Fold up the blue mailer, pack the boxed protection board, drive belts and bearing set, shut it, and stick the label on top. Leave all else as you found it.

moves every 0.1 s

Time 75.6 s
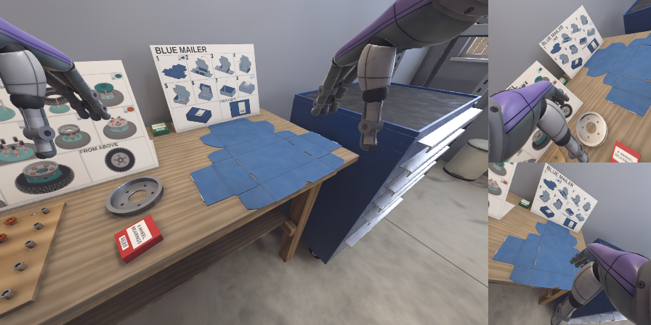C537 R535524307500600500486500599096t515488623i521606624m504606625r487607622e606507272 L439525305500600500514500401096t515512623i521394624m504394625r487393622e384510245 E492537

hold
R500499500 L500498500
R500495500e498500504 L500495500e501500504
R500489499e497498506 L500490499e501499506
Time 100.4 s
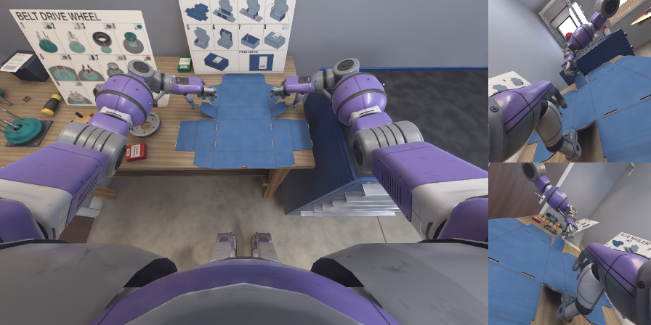C565 R533619367460591509410459518029t516516607i516578607m506544574r490540566e571573291 L465619366540591510411541480030t515484607i516422608m506457574r490460566e424572290 E500566

R476494499500500503500t500502500i500499500 L525494500500500497500t500498500
R475499500t500503500i501495499m500500499r500500498 L525500500t501497500i501504499m500500499r500500499
R476505500499501501500t500506500i501491498m500500497r500500497 L524506501499498500500t500495500i501509498m500500497r500500497
R476511501498504499500t501510498i502487496r500500497 L524512502498495501500t501490498i502514495
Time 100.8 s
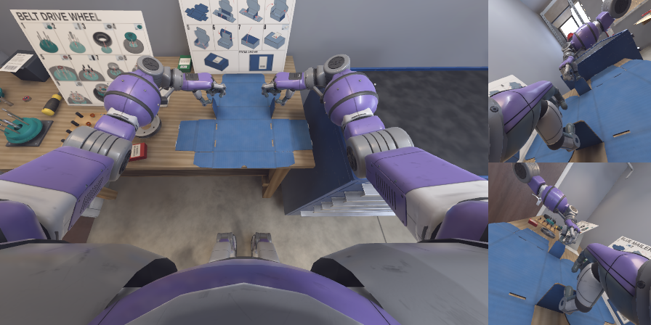C565 R524617366461591510411460520017t516525605i517571606m506544572r490540564e569576289 L475617367539591510411541478014t517471604i517428606m506456572r490460564e425575289 E500566

R478516502498507497500t501507499i502489497m500500497r500500497 L522516502498493503500t501494499i502512496m500500497r500500497
R479510503499509495500t501509498i501491498m500500497r500500497 L520517501498492506500t500495500i502512497m500500497r500500497
R482511500498509493500t500494501i499506504m500500503r500500503 L518512501499491507500t500508502i499495504m500500502r500500503e503503496
R485516499498509492500t499490503m500499504 L516515500498491507500t499511504m500501503e503503497
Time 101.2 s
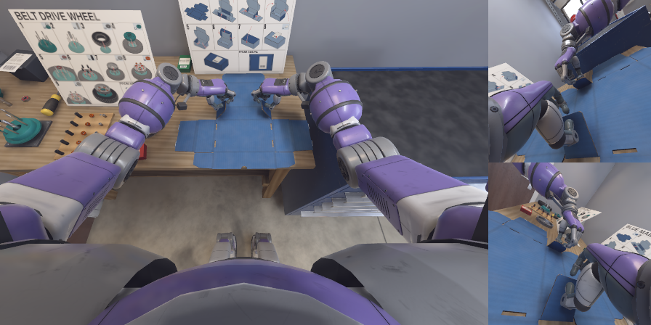C565 R516623367470595511411468533011t517529604i518566606m506543571r490540563e565580285 L483623367529595512411531466010t517471604i518436606m506457571r490460564e427578286 E500566

R489519501497510492500t500489504r500500504 L511519501497491507500t499513504
R493523502496511492500t500493503m500500502 L507523502496490508500t500508502m500500502
R497517502498508494500 L504517502497491506500
R499509500 L501509500499496503500m500499501
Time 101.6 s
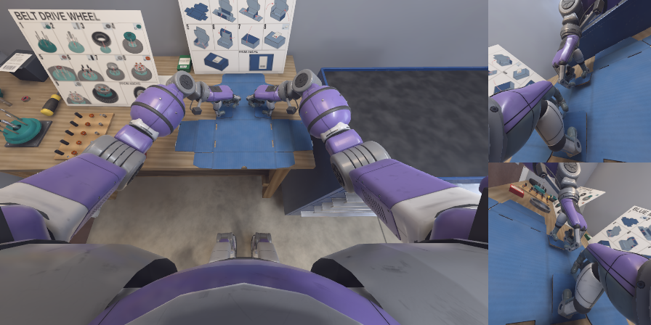C565 R514631367481598510413479545022t517520608i517570608m506543574r490540566e563583284 L485631367519598510414521453022t517481607i517430607m506457574r490460566e430579285 E500566

R500503500500501499500t500499500 Lt500501500
Rt500501500 L500501500t500499500
Rt500501499 L500501500t500498500
Rt500502499
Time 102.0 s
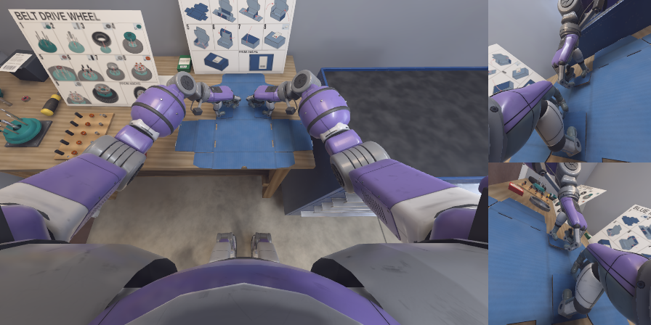C565 R514631367482598510413479545021t517521607i517570608m506543574r490540566e563583284 L485631367518598510414521453021t517479607i517430607m506456574r490460566e430579285 E500566

Rt500502499 Lt500498500
Rt500502500 Lt500498500
Rt500502500 Lt500498500
R500502500t500502500 L500502500t500498500
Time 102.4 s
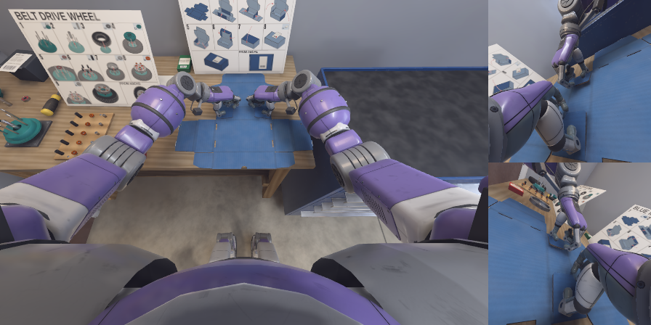C565 R514631367482598510413479545019t517523606i517570608m506543574r490540566e563583283 L485631367518598510414521454019t517477607i517430607m506456574r490460566e430580285 E500566

hold
R499502500
Rt500501500
hold
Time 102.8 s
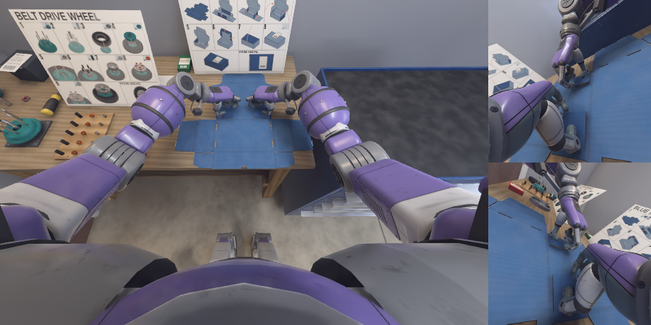C565 R514632367482598510413479545018t517524606i517570608m506543574r490540566e563583284 L485631367518598510414521453018t517477606i517430607m506456574r490460566e430580285 E500566

R500497499 L500498499t501499500
R498480495 L499481493
R497464490500502500500 L499465483t501499500
R500467479500508500500e522507481 L503471468
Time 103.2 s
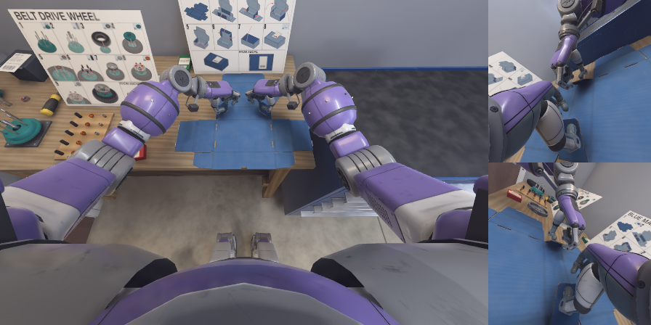C565 R513621364482598511415479548018t517524606i517570608m506543575r490540566e566583281 L485621362518598511414521453017t517476606i517430607m506456574r490460566e424579282 E500566

R503482470499514500500t500499500e523515468 L508491459499501500500t500498500i500502500
R504492464500517501500 L512508465498503501500
R504496462501518502500 L513518475498504502500t500495498i501505498m500500498r500500498
R502499460501518502500 L512524484499504502500t500499500i500502500m500500501r500500501
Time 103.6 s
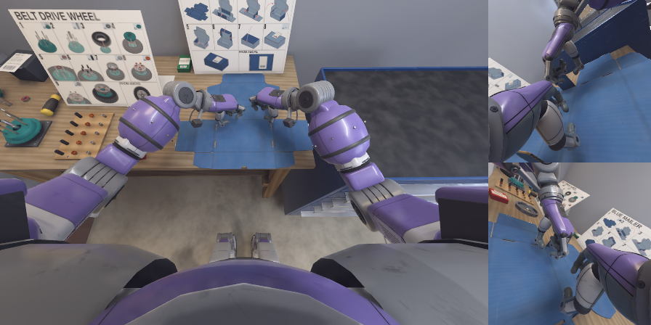C565 R515617348485597516430478568018t517524606i517570608m506543575r490540566e574591265 L490625348516598508412518457012t518472605i518434606m506456573r490460565e419583274 E500566

R500502459502517502500 L509526488499504501500t500499500i500502500m500500501r500500501
R499504458503518502500 L505524494t500494498i501506498m500500498r500500498
R498504458503518503500e483516440 L502520498t500499500i500500501m500499500r500500499
R498505459503517503500e476512438 L500516499t500497499i500504499m500500499r500500499
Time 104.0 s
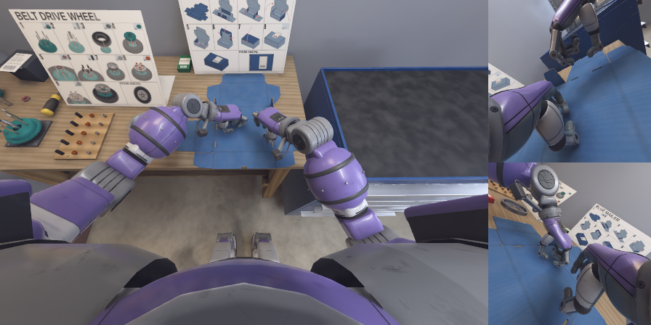C565 R515618331486596525452472583018t517524606i517570608m506543575r490540566e571599241 L492633346516598508411518459009t518470605i518436607m506456573r490460565e422586273 E500566

R498507462503516502500e475506441 L499518499t500501502i499498502m500500502r500500502
R499506477502510501500e490501465 L499518499
Re508498495 Lt500503503m500500501r500500501
R500503501500501499500t500498500i500502500e514498506 Lt500504504i500499500
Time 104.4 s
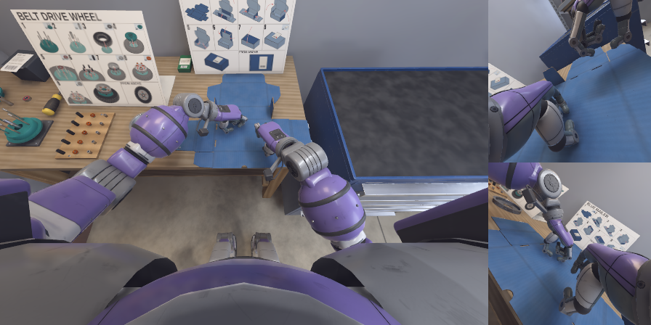C565 R514620322488595529463469587018t517524606i517570608m506543575r490540566e567600226 L491634347514599507410516458008t518469604i517435608m506456574r490460566e423585274 E500566

R496508486502505500500t500496500i499503500e498498480
R492513469503509501500i499503500e484496454 Lt499504505
R493509475503507501500e497495470 Lt498505505
R496503493e519496502
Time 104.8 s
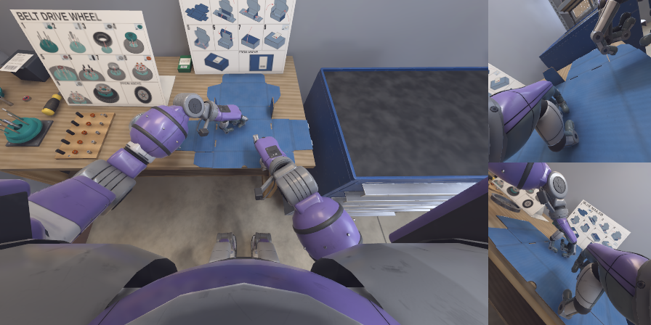C565 R512624313490594533471465589024t517520606i516574608m506543575r490540566e566598215 L492634347514599508410516458008t517469604i518435608m506456574r490460566e423586275 E500566

Re530495520 Lt499506506
Re531494525 Lt499506506
R500503500500501501500t499498500i500502500e526494520
R497513491501504501500e507497496 Lt499506506
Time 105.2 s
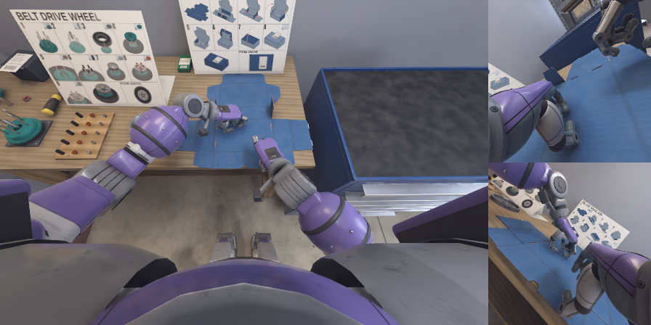C565 R512625312490593535473464589025t516519606i516575608m506543575r490540566e578596223 L491634347514599508411516458009t517470604i518435608m506456574r490460566e423585274 E500566

R495522484503505501500i500502500 Lt499507507
R495527488503504501500
R498526497
R500516502501500500500 Lt499508507
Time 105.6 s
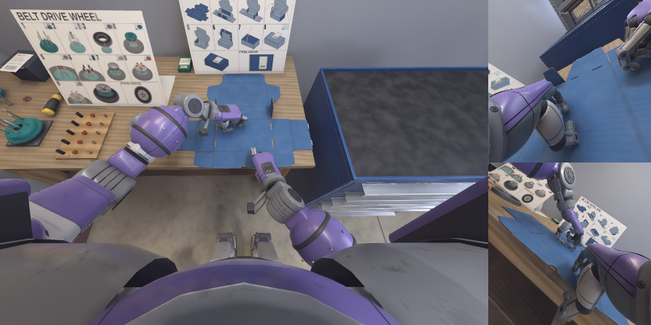C565 R510636308491592538478461589027t516518606i516576608m506543575r490540566e573596214 L492634347515599508411516458009t518470605i518435608m506456574r490460566e423586274 E500566

Lt499508508
Lt498508508
Lt498509508
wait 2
Lt498510508
R501500504
